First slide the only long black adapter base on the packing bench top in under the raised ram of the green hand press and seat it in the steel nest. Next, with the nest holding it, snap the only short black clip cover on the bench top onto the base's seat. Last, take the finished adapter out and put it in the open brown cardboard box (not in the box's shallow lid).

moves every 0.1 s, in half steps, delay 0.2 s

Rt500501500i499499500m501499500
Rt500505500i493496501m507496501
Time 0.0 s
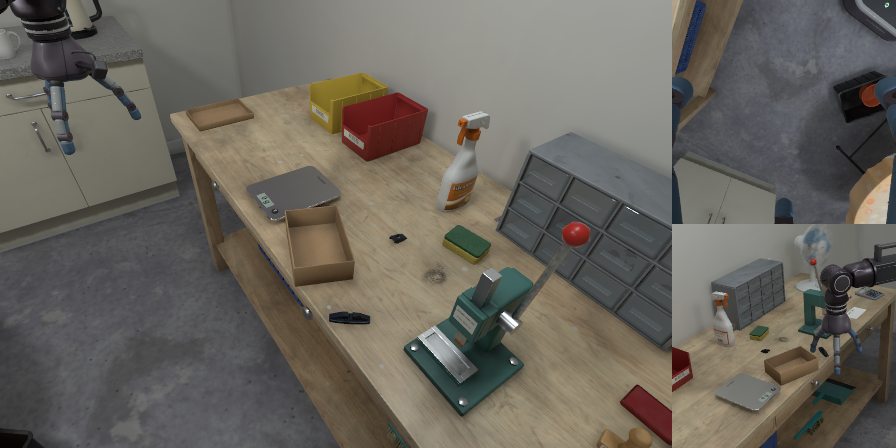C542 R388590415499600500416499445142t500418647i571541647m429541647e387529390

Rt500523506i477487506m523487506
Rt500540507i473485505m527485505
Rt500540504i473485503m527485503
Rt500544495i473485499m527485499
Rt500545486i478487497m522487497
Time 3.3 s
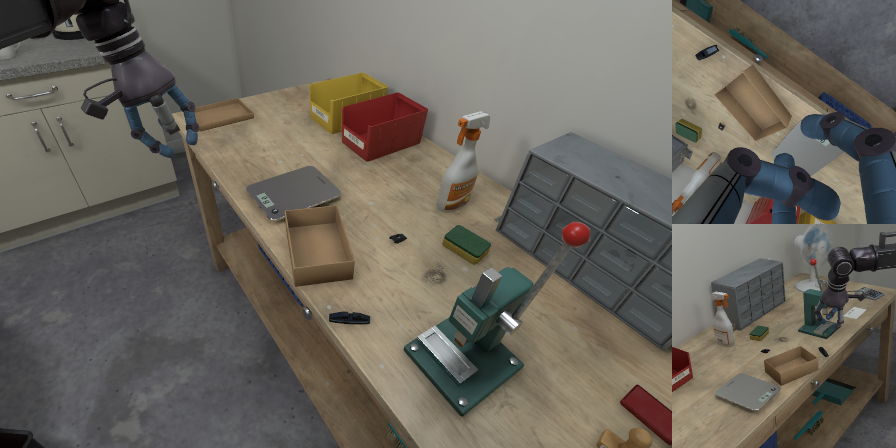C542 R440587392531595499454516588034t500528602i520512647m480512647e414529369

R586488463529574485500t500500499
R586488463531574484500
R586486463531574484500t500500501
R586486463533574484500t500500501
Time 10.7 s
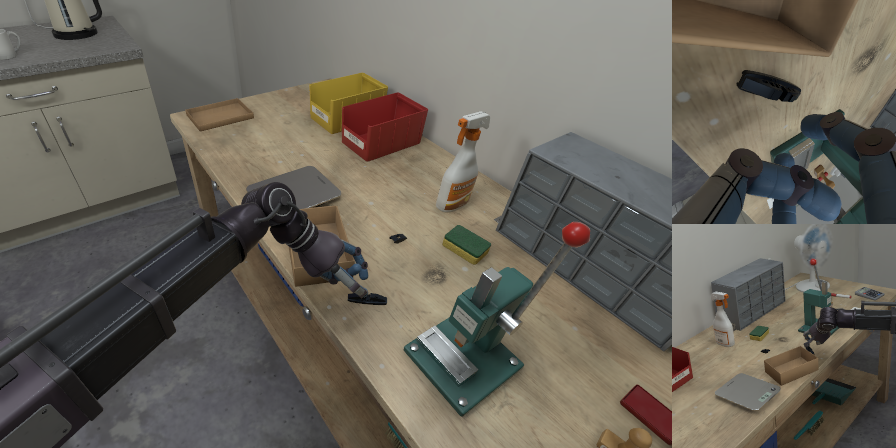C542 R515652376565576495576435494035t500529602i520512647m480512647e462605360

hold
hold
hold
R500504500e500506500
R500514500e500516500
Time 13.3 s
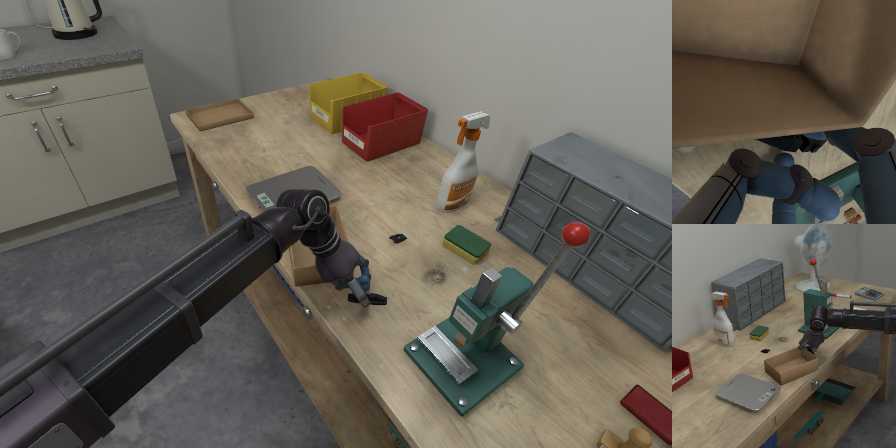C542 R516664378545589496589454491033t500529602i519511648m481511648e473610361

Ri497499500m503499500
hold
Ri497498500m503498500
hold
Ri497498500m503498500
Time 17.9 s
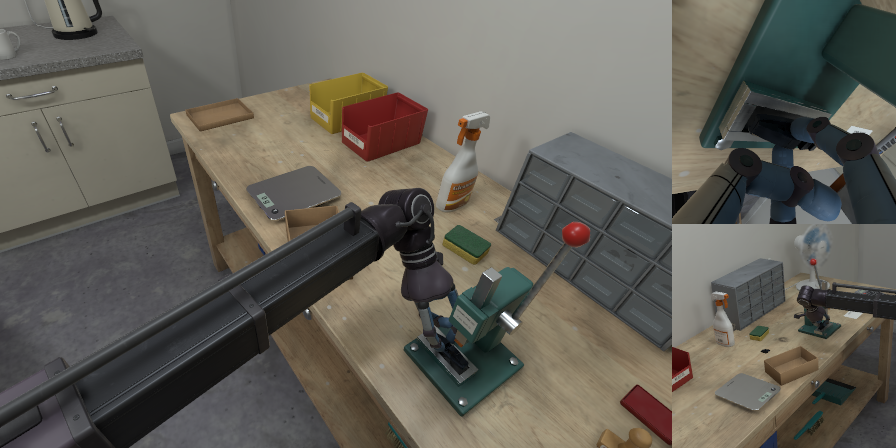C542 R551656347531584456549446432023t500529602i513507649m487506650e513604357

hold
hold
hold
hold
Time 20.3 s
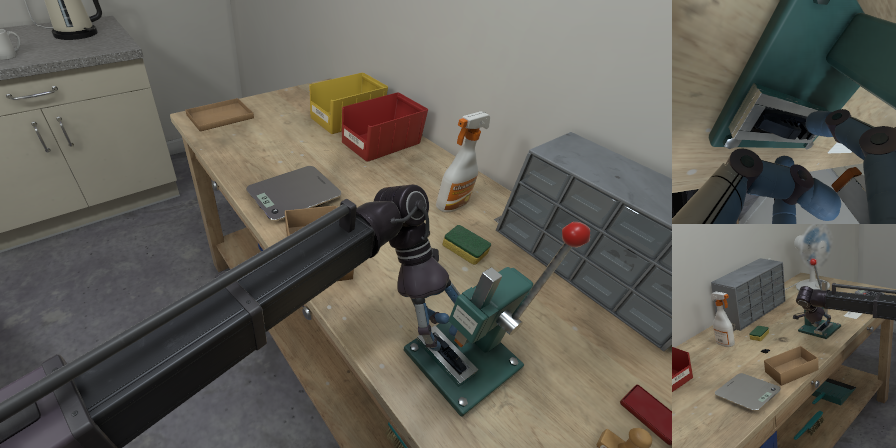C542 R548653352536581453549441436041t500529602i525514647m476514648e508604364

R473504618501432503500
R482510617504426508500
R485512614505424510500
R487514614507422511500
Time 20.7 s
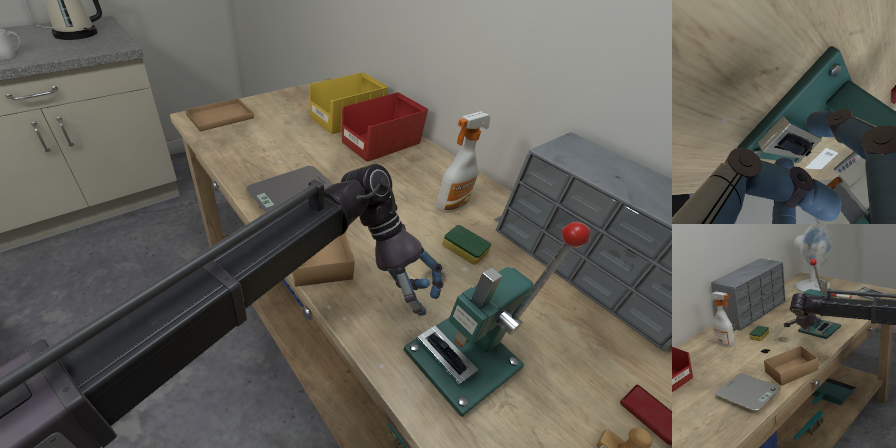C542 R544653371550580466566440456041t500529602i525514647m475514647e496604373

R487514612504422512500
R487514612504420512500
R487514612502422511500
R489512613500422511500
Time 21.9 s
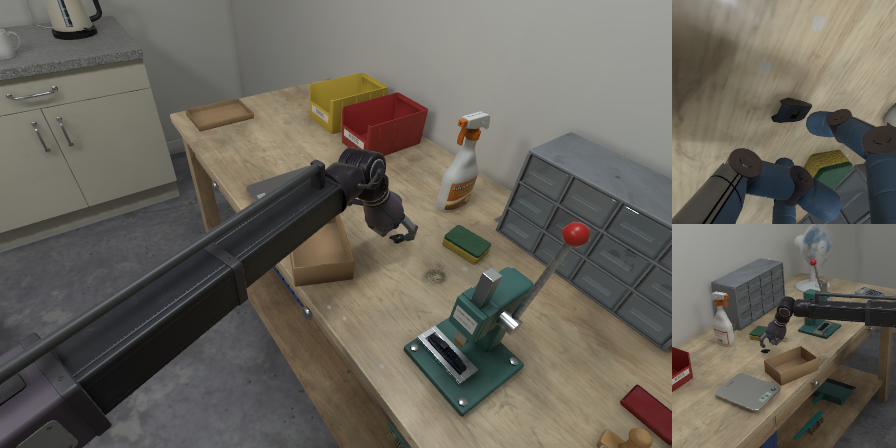C542 R539658421539589524576454547041t500529602i525514647m476514647e499604387

hold
hold
R501500498
R500510500e501510498
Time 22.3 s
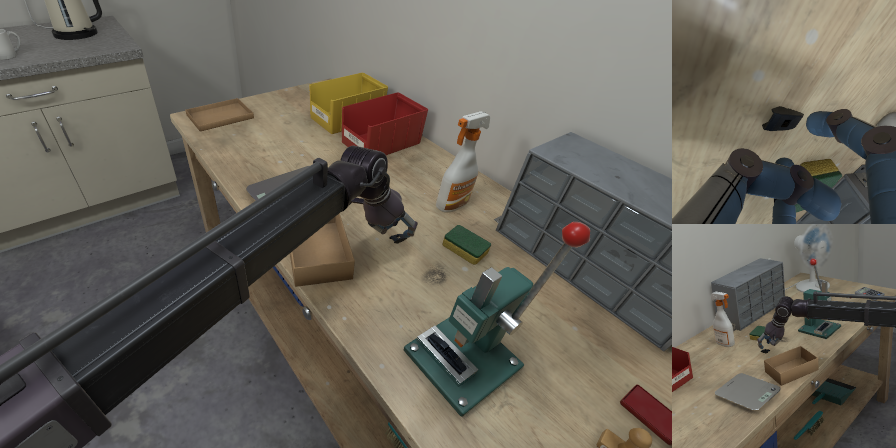C542 R539658421539589525575454548041t500529602i525514647m476514647e499604387

R500526500e500524500
R500540500e500540500
R500546500e500546500
R500536500e501536498
hold
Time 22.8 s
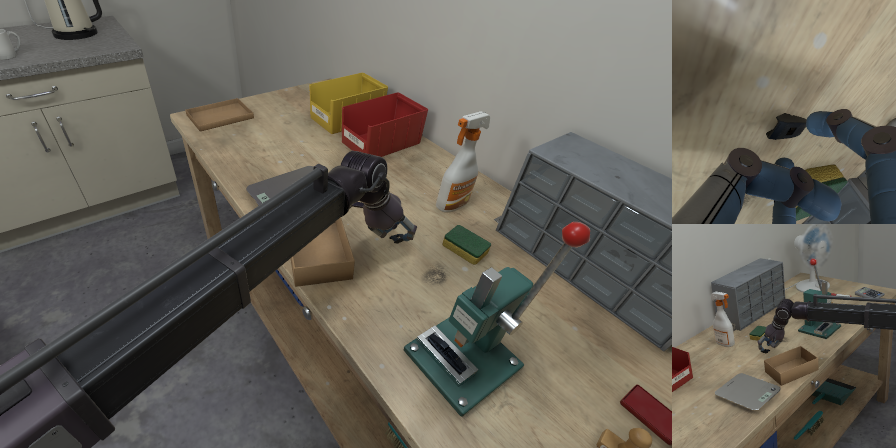C542 R539663421538589524575454548041t500529602i525514647m476514647e499608387

hold
hold
hold
Ri498499501m502498501
hold
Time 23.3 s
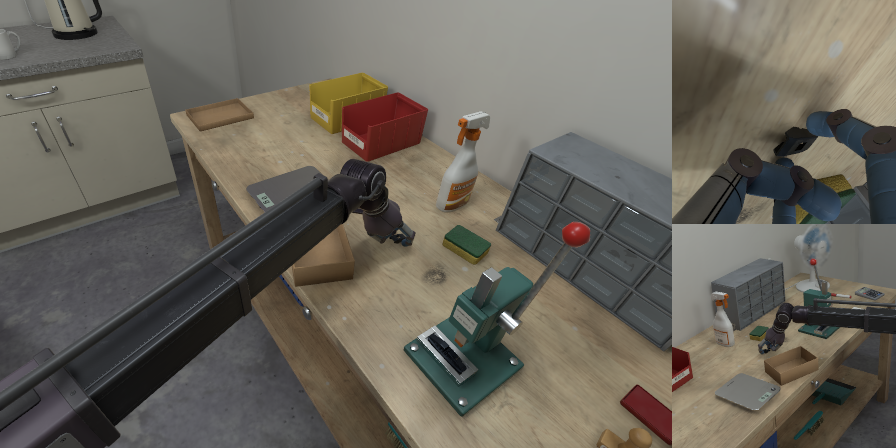C542 R539666421538589524575454548041t500529602i524514647m476514647e499611387

Ri498499501m502498501
Ri497499501m503499501
Ri497499501m503499501
Ri498498501
Ri498498500m503498500
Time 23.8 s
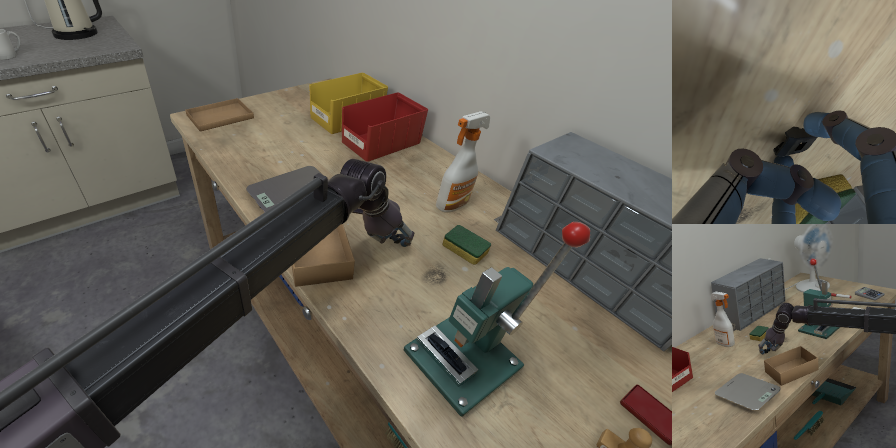C542 R539666421538589524575454548037t500529602i522513648m479512648e499611387

Ri498498501
Ri498497500m502498500
Rm502498500
Rm503498501
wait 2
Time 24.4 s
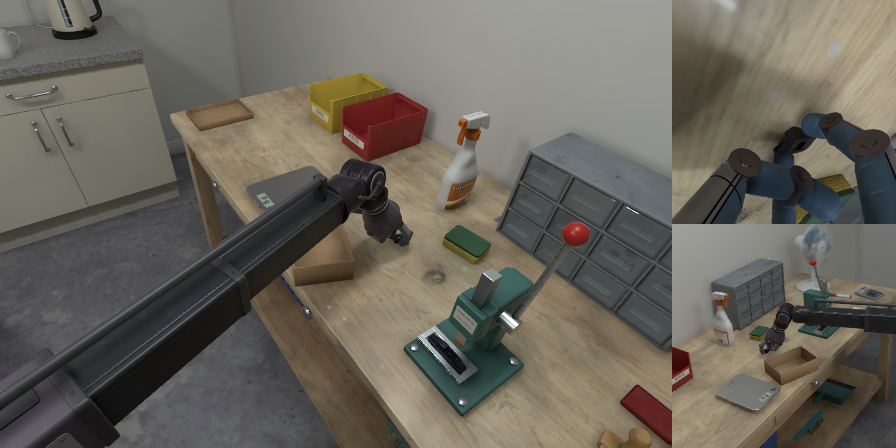C542 R539666421539589525575454548033t500529602i520512649m482511649e499611387

Ri500499500m500499500
R499498502
R499488502i500499501e502486501
R499478502m499498500e502476501
R500474500e502474501
hold
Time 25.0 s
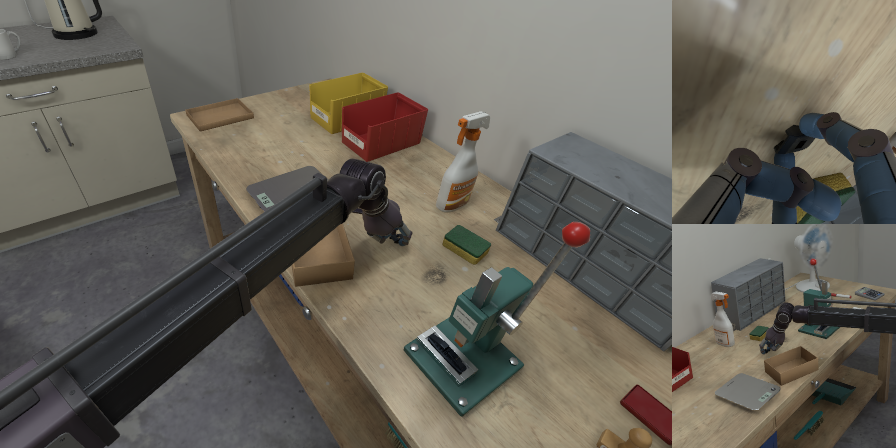C542 R539665421539589524575454548032t500529602i520511650m482510649e499610387

hold
hold
hold
Ri502502500m498503500
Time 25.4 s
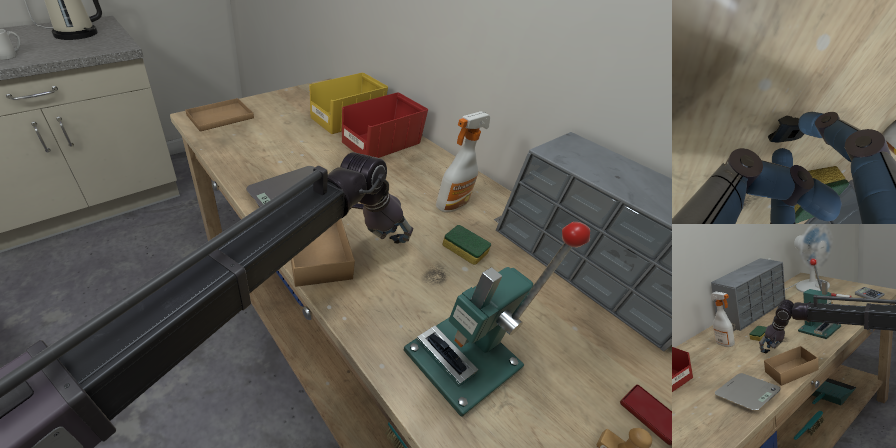C542 R539662421538589524575454548032t500529602i520510650m482509649e499607387

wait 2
Ri502502500m498502500
Ri502502499m497502499
Ri502502499
Ri503501499m497501499
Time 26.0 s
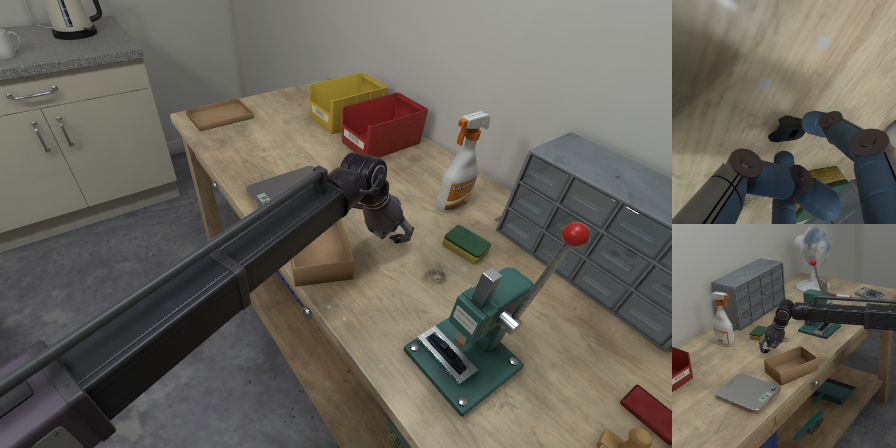C542 R539662421538589524575454548036t500529602i522513650m479512649e499607387

Ri503501499m497501499
Ri503501499m497501499
Rm498502499
Ri501501499m499501499
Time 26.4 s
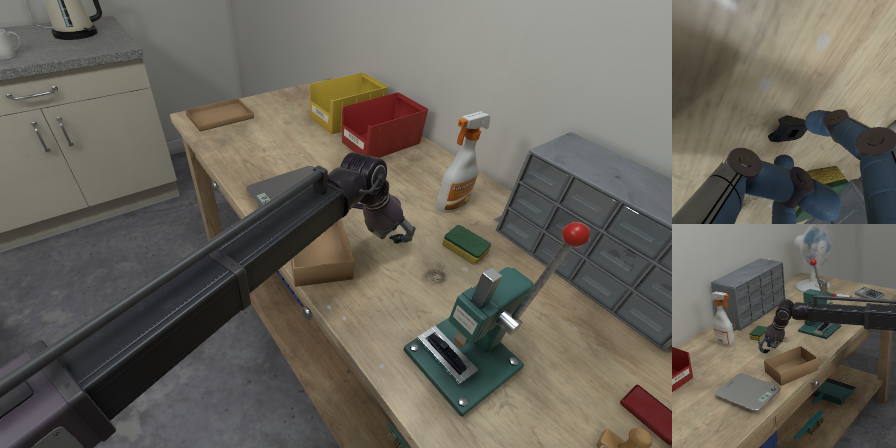C542 R539662421539589524575454548041t500529602i525514649m476513648e499607387

Ri499500499m500500499
hold
Ri498499499
R500504500
R500512500e500512500
R500520500e500520500
R500520500e500520500
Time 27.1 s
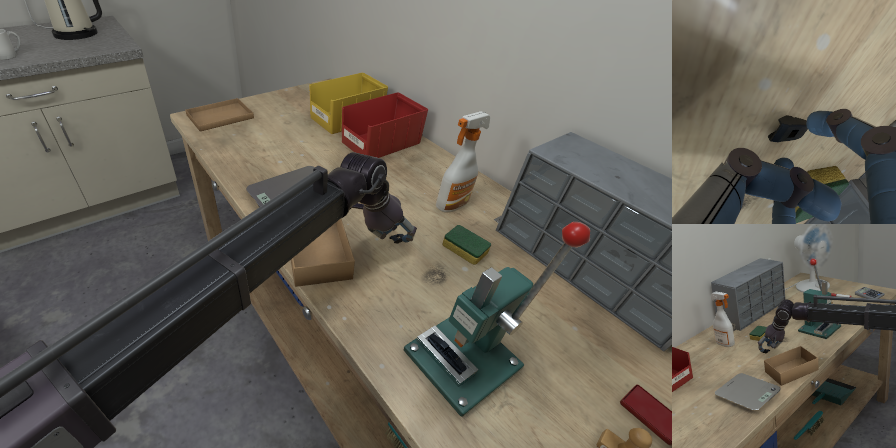C542 R539662421539589524575454548041t500529602i525514647m475514647e499608387

hold
hold
hold
hold
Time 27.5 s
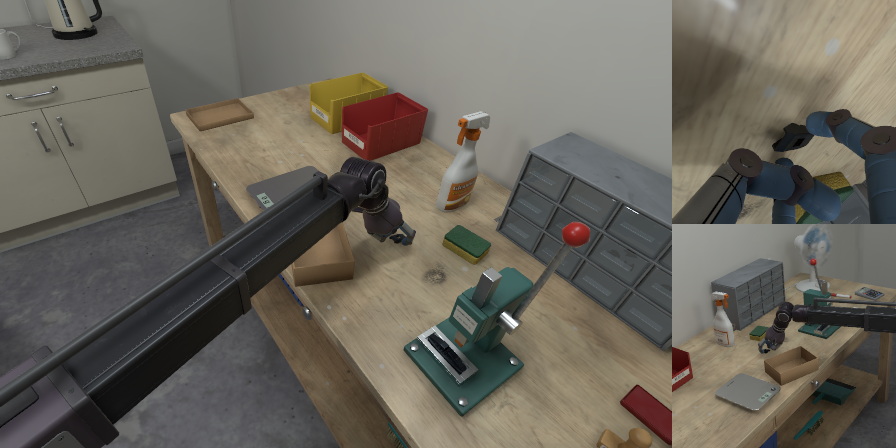C542 R539665421539589524575454548041t500529602i524514647m475514647e499610387

hold
Ri497499501m503499501
hold
Ri498499501
Ri498498501m502498501
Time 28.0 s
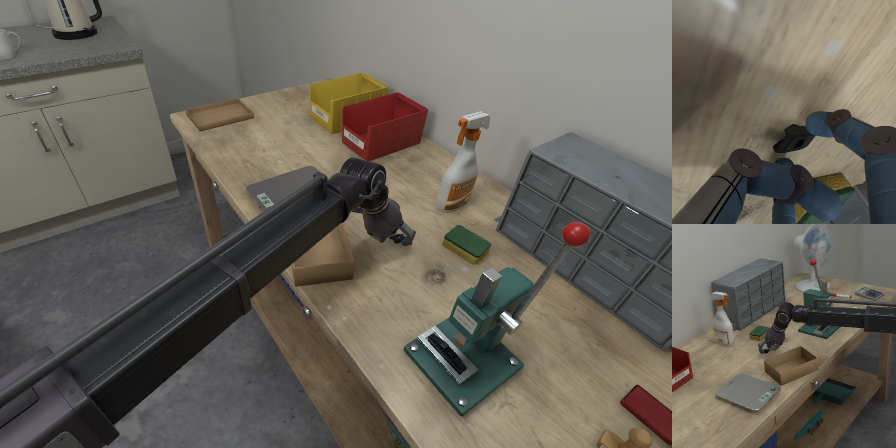C542 R539665421539589524575454548040t500529602i523514647m476514647e499610387

Ri498498501m502498501
Rm502498501
Ri497499501m503499501
Ri497499500m503499500
Ri497499500m503499500
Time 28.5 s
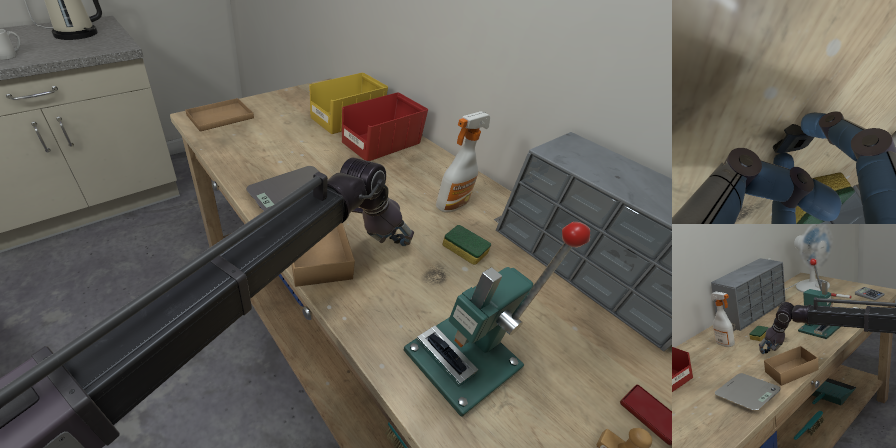C542 R539665421539589524575454548035t500529602i521512649m479511649e499610387

Ri497498500m503498500
hold
Ri497498500m503498500
Ri497498500
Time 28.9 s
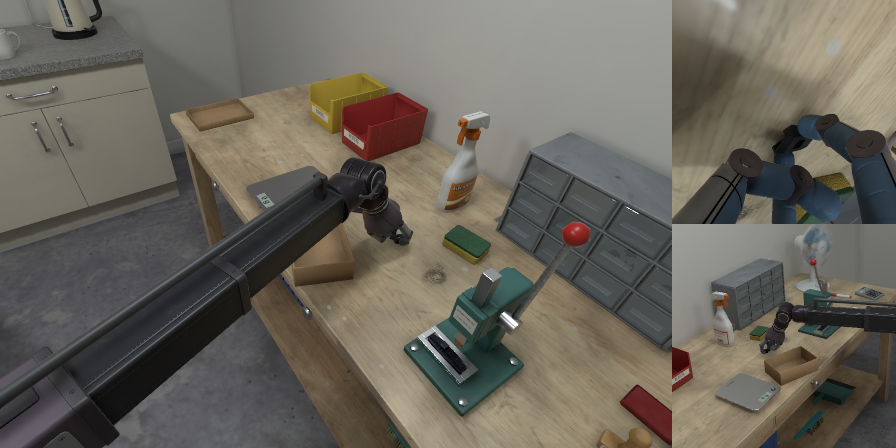C542 R539665421539589524575454548031t500529602i518510649m482510649e499610387

Ri496498499m503499500
R500496500i496498499m503499500
R500488500i496498499m504499500e500488500
R500478500e500478500
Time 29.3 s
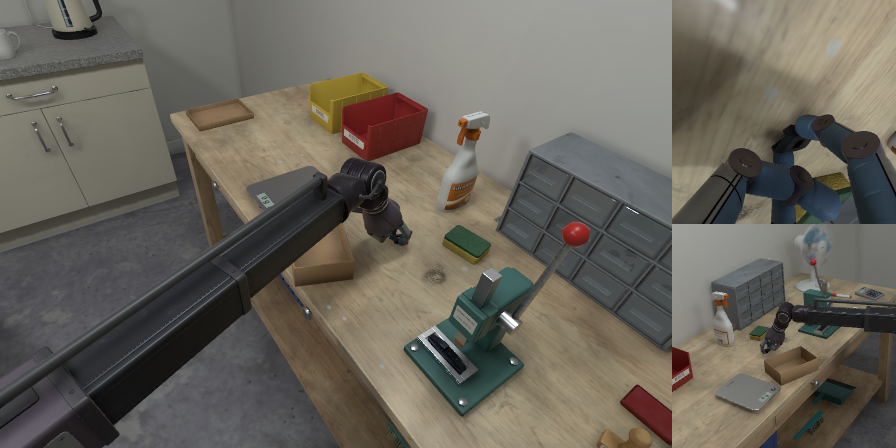C542 R539665421539589524575454548029t500529602i517509650m483509650e499610387

R500478500e500478500
R500484500i496500499
hold
hold
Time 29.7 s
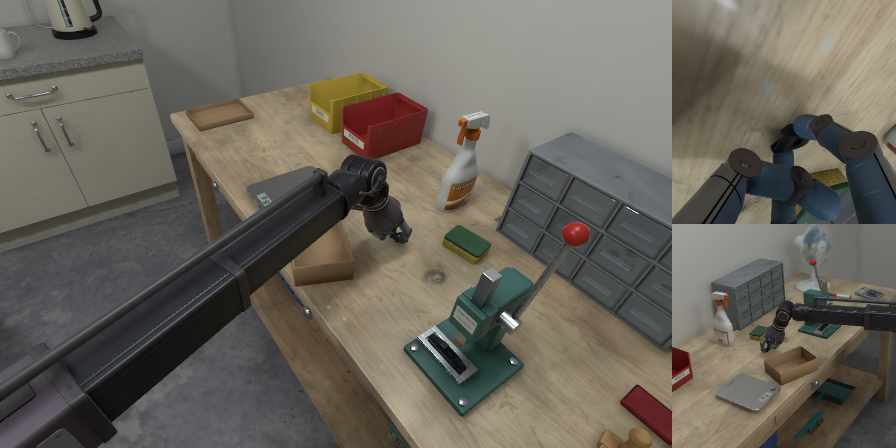C542 R539662421539589524575454548028t500529602i516508650m483509651e499607387

hold
hold
R507496481503516497500
R515492459505532493500
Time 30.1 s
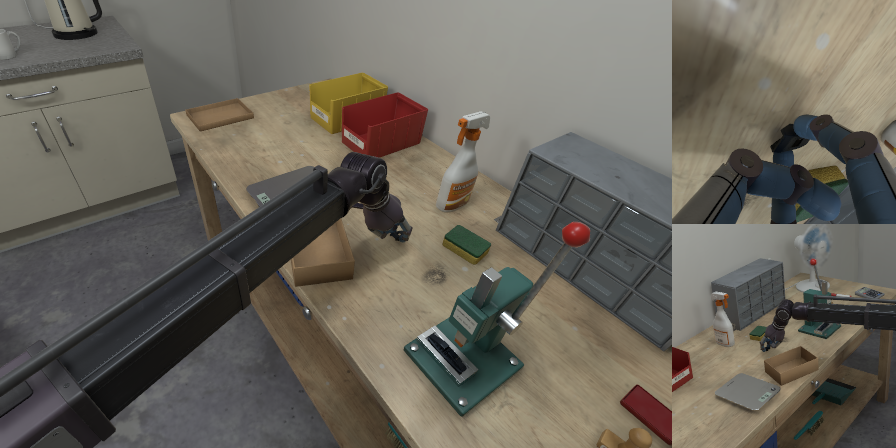C542 R539662421538589524575454548028t500529602i516508650m483509651e499607387

R524486434506552489500
R529484419505562487500
R530482411504570484500
R529480408504574482500
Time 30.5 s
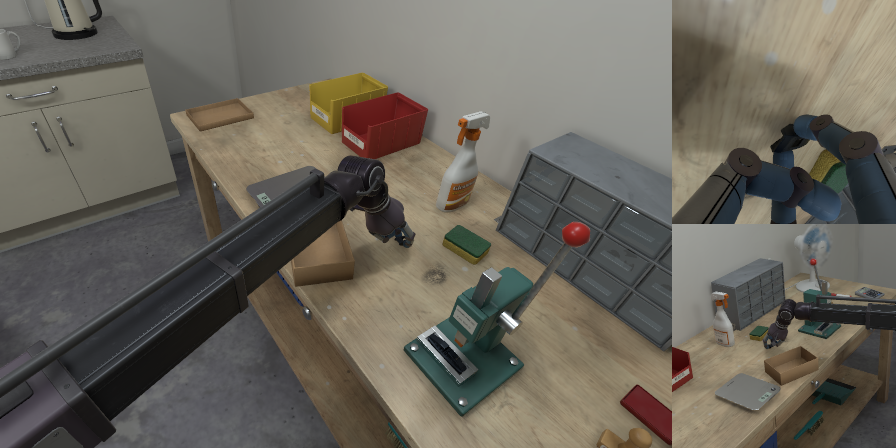C542 R542660413547587517581450530028t500529602i516508650m483509651e497607383

R525478407502576482500
R521476406500576481500
R517476406499576480500
R515476405496576482500
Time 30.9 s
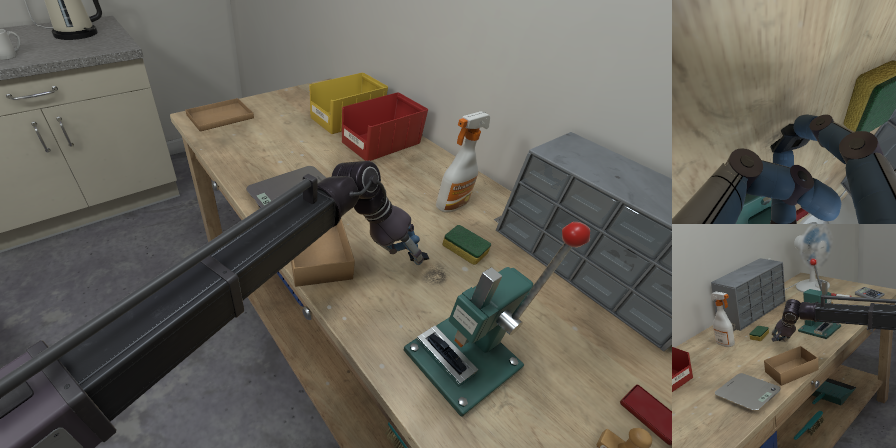C542 R547657398558582497582442496028t500529602i516508650m483509651e495607380

R508476405496576482500
R502474405493576483500
R492474404493576485500
R486474402490574486500
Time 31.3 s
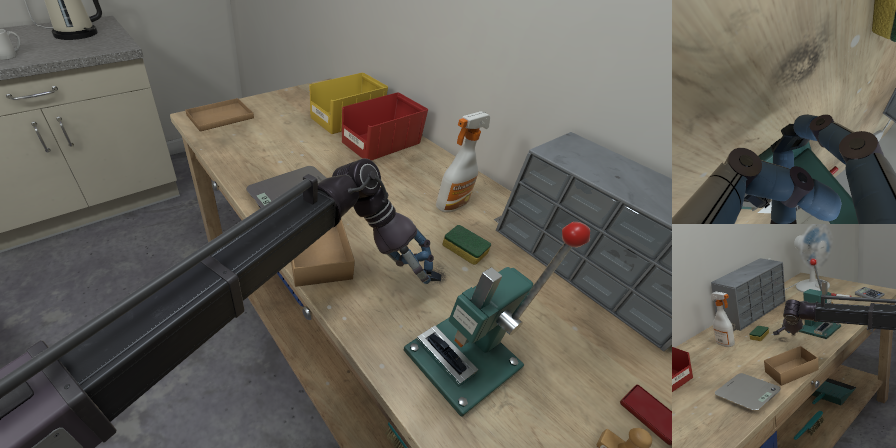C542 R548654382559576471568435467028t500529602i516508650m483509651e496607381

R491478395491574488500
R498484387493568491500
R514494384497558497500
R527504389501542503500
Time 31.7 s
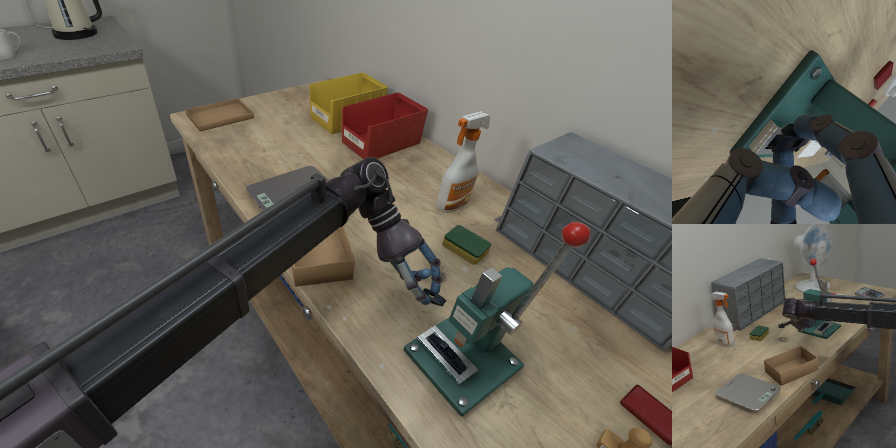C542 R546650365547570447546429447028t500529602i516508650m483509651e501607379

R534512404505526504500
R537516422509514505500
R532514439509508505500
R527512454509504505500
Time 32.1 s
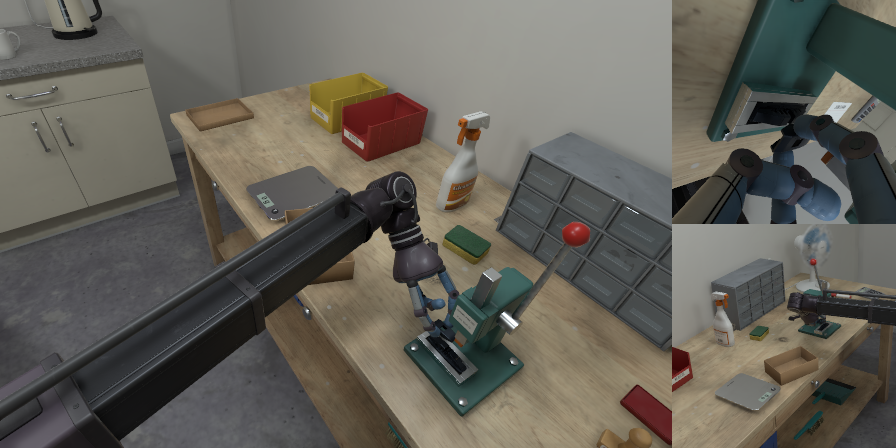C542 R550651349535572440536430438028t500529602i516508650m483509651e511607369

R519508471
hold
hold
hold
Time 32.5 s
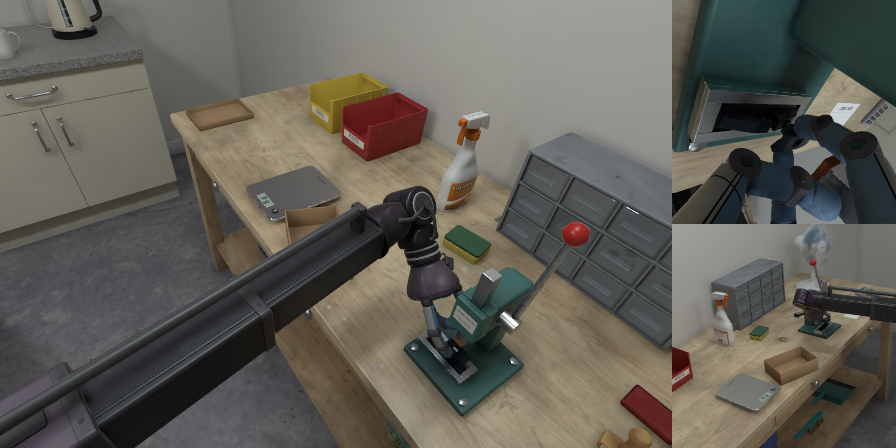C542 R554653343533575442536434434028t500529602i516508650m483509651e515607362

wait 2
R500506500501498503500
R502510501505498504500
R502514501509498505500
R502514501511500506500
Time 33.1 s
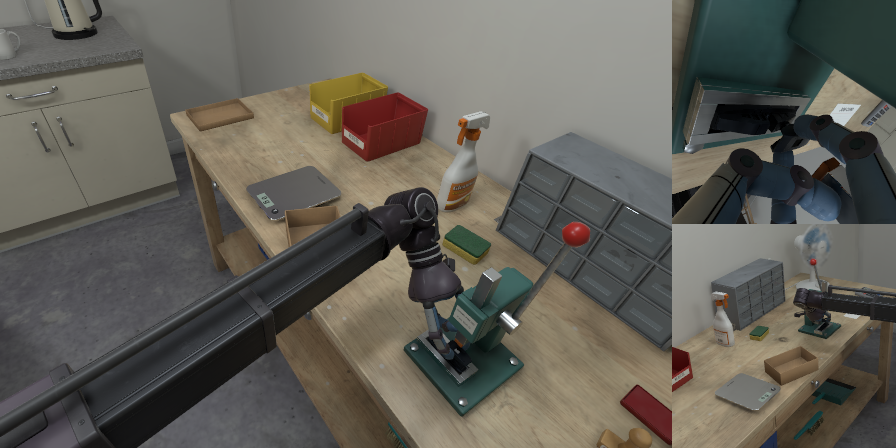C542 R554653343532575443537434434028t500529602i516508650m483509651e515607362

R500514500511500506500t500499501
R501512498509500505500t500499503
Rt500498504
Rt500498502
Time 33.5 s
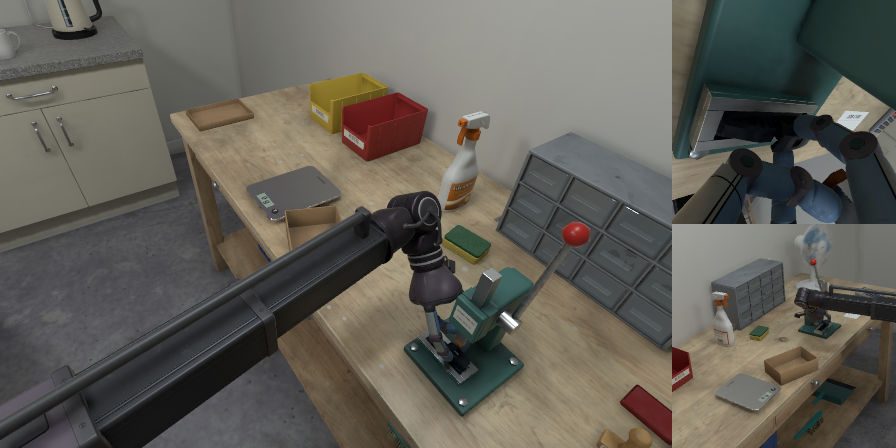C542 R554656343530579447539439431028t500529601i516508650m483509651e516607360

Rt500497502
Rt500498500
hold
hold
